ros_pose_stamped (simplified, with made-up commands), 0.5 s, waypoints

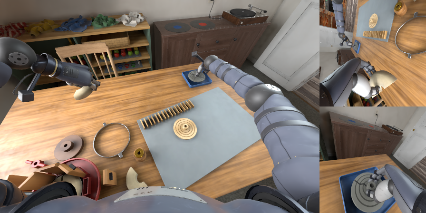R 806 -259 50, 21 22 -95, 85 -53 7, 18, tips 16 27 124, 24 58 125, 6 61 125, -10 43 56, -22 41 51. L 487 319 221, 48 26 -84, -11 96 24, 35, tips 15 -18 124, 24 -69 125, 6 -68 125, -10 -43 56, -22 -41 51. Base. Camera 124 1 569, 60 1 -80, 2 -100 0
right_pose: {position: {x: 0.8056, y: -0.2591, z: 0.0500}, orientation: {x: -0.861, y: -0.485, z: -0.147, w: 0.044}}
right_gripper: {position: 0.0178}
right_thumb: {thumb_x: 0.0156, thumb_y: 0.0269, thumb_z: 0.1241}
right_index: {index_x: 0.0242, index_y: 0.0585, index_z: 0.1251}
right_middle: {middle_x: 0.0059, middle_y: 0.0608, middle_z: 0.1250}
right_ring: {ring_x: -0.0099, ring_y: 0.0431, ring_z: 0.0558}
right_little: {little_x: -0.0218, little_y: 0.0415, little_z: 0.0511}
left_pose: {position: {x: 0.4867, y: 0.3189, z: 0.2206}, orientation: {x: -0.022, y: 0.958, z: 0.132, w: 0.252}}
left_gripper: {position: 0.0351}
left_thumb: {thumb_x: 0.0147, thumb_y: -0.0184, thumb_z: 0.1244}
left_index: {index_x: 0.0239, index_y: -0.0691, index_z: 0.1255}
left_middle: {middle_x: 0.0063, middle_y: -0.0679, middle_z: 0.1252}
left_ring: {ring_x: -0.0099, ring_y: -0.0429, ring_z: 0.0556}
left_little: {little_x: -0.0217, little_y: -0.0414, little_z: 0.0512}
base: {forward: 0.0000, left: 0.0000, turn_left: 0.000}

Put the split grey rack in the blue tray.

right_pose: {position: {x: 0.8058, y: -0.2594, z: 0.0285}, orientation: {x: -0.862, y: -0.486, z: -0.139, w: 0.045}}
right_gripper: {position: 0.0031}
right_thumb: {thumb_x: 0.0176, thumb_y: 0.0529, thumb_z: 0.1151}
right_index: {index_x: 0.0209, index_y: 0.0454, index_z: 0.1205}
right_middle: {middle_x: 0.0053, middle_y: 0.0488, middle_z: 0.1197}
right_ring: {ring_x: -0.0100, ring_y: 0.0433, ring_z: 0.0556}
right_little: {little_x: -0.0214, little_y: 0.0415, little_z: 0.0511}
left_pose: {position: {x: 0.4866, y: 0.3190, z: 0.2209}, orientation: {x: -0.022, y: 0.958, z: 0.132, w: 0.252}}
left_gripper: {position: 0.0206}
left_thumb: {thumb_x: 0.0149, thumb_y: -0.0323, thumb_z: 0.1220}
left_index: {index_x: 0.0229, index_y: -0.0614, index_z: 0.1237}
left_middle: {middle_x: 0.0060, middle_y: -0.0626, middle_z: 0.1230}
left_ring: {ring_x: -0.0100, ring_y: -0.0427, ring_z: 0.0555}
left_little: {little_x: -0.0212, little_y: -0.0410, little_z: 0.0516}
